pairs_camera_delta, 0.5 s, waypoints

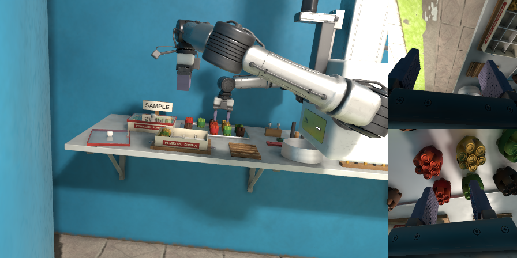R 137 -53 1585, -11 96 24, 99 12 -2, 51. L -33 -148 1067, -8 97 24, 4 -24 97, 94. Base. Camera 407, 8 -97 -24

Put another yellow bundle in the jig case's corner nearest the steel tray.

R: position x=+34 y=-5 z=+37 rotation rx=+0.1 ry=+0.8 rz=-1.3 | L: position x=+0 y=+0 z=+0 | base forward=+0 left=+0 turn_left=+0.0
